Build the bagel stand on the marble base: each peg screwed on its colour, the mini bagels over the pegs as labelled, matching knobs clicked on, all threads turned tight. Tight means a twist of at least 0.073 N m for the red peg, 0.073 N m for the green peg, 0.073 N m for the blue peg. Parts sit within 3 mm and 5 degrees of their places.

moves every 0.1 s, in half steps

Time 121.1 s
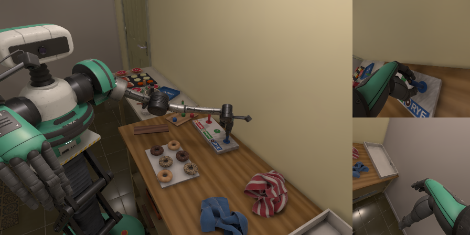C534 R442575317501600500584499446096t515488623i521606624m504606625r487607622l472604602e339550333 L574687494500600500468500405019t515470624i524437625m506436625r490460565l478461559e481634483

Lt500497500i500502500m500502500r500500502
Lt500496500i500504500m500504500
L500498500500502500500
Lt500496500i500504500m500504500
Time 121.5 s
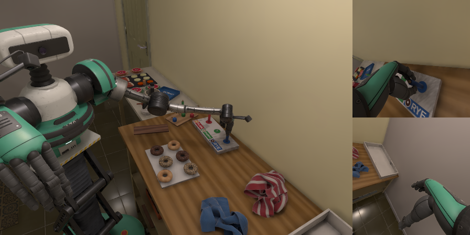C534 R442575317501600500584499446096t515488623i521606624m504606625r487607622l472604602e339550333 L574687494500600500467500406012t515467624i524439625m506440625r490460566l478461559e481634483

L501500502498508501500t500497500i500499500m500504501
L500500500498532501500t500498499i500501499m499500500
L500500500500556500500t501493498i499504499m500502499r500500498l501500499
L500500500500576500500t501488496i499507498m500504497r500500497l501500497
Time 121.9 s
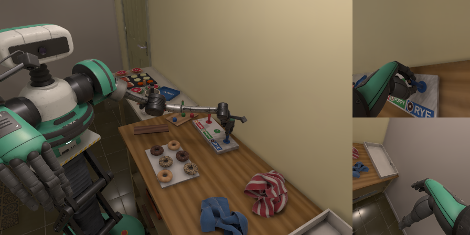C534 R442575317501600500584499446096t515488623i521606624m504606625r487607622l472604602e339550333 L574687494500600500442500418009t515465624i524440625m506441625r490460565l479461559e477640490

L500498500500588500500m500505497
L500498500500594500500t501488496i499506498m500505497r500500497
L502498499500594500500t501490496r500500497l501499498
L502498499500592500500l501499498
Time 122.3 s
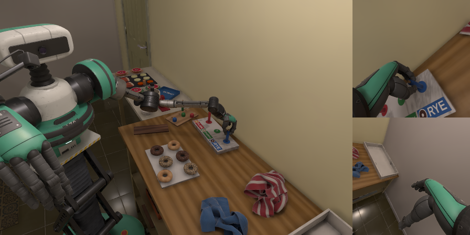C534 R442575318501600500584499446096t515488623i521606624m504606625r487607622l472604602e339550333 L574687494500600500404500472008t515464624i524441625m506441624r490460562l479460555e468644505

L502498499500592500500t501488496m500505498r500500497l500499498
L502498499501592502500t501485495i498506498m500506498l500500498
L502498499501592502500t502483494i498507497m499507497r500499497l500500498
L502500499499592503500l500499498
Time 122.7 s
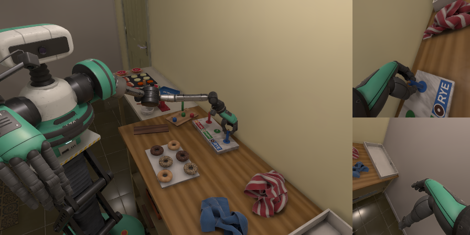C534 R442575318501600500584499446096t515488623i521606624m504606625r487607622l472604602e339550333 L574687494499600501405499530008t515465624i523441625m506442624r490460559l479460553e469639510

L502500499499584503500t502482494i499508498r500499498
L499500498500554500500t501482494i499508498l500499499
Lr499499499l500499499
hold
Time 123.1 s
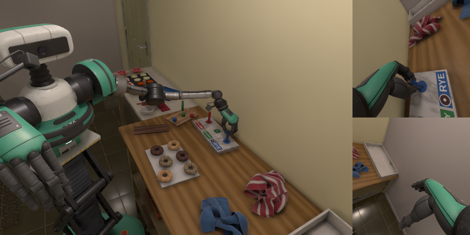C534 R442575317501600500584499446096t515488623i521606624m504606625r487607622l472604602e339550333 L575687494501600500424500565007t516464624i524441625m505443624r490459557l478458551e475633505

hold
Lt499487496i499506498m500503499r500499499
L501500496499496503500t500496499i500502500m500501500r501500500
L501500497500482500500t500501500i500499500m500499500
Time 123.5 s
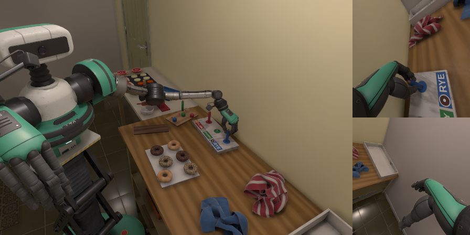C534 R442575317501600500584499446096t515488623i521606624m504606625r487607622l472604602e339550333 L575686494500600500423500563009t516466624i524441625m505443624r490458557l478458551e475633505

L501500497500466500500t501501500i500498500m500499500r500501501
L499500498500440500500t501501500i500497500m500498500
L499500496499418498500t501501500i500497500m500497500
L499500496499408498500t500501499
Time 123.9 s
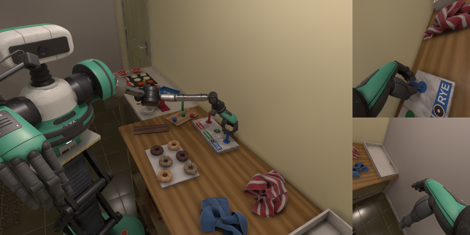C534 R442575317501600500584499446096t515488623i521606624m504606625r487607622l472604602e339550333 L575687494500600501402500521014t516468625i524438625m505440624r490459557l478458551e469639511

L499498498499406498500t500501499
L499498498499404498500i500499500l500501501
L499500498499404498500t499501500m500499500r500500503l500502503
L500500500499404498500m501498501l500502504
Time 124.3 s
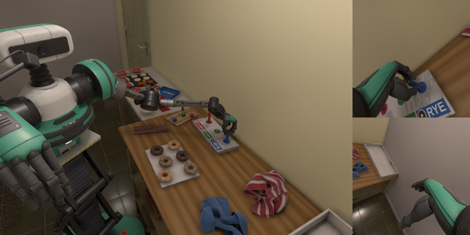C534 R442575317501600500584499446096t515488623i521606624m504606625r487607622l472604602e339550333 L574687494500600500411500454016t516469624i524437625m505439624r490459559l478460553e468643506

L500500500500402500500r500500503
L500500500501402502500r500500503l501501503
L498500501501410502500t500501500i500499500m500499500r500500503
L497500499503442501500m500499500r500500503l501500503
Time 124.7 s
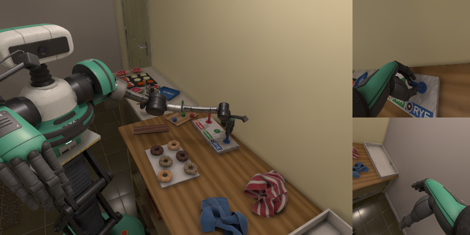C534 R442575317501600500584499446096t515488623i521606624m504606625r487607622l472604602e339550333 L575687494500600499457500410018t516470624i524436625m506437625r490459563l479461557e478639489

Ll500500502
L498500501501496502500r500500502l500500502
Lr500500502
Lt500500501l500500501
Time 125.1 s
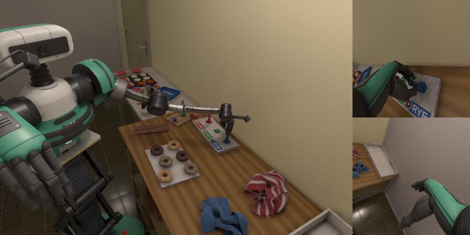C534 R442575317501600500584499446096t515488623i521606624m504606625r487607622l472604602e339550333 L575687494500600500461500408019t515470624i524436625m506437625r490459565l479461559e480636485

L497500499500500500500t500499501i500503500m500502501r500501501
Lt500496500i500505500m500504500
L497500499500502500500t500495500i500505500m500504500
Lt500495500i500505500m500505500
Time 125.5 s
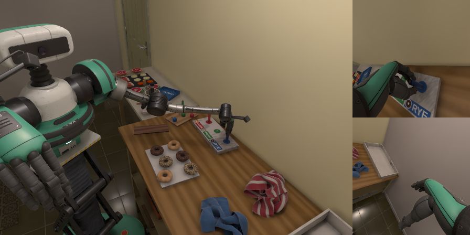C534 R442575317501600500584499446096t515488623i521606624m504606625r487607622l472604602e339550333 L574687494500600500461500408012t515467624i524439626m506440625r490460566l478461559e479637486

L500500500500506500500t500496500i500501500
L500498500500528500500t500497499i499503499m500501499
L500500500500556500500t500491497i498506498m500503498r500500498l501500498
L500500500500584500500t501488495i498508497m500505497r500500497
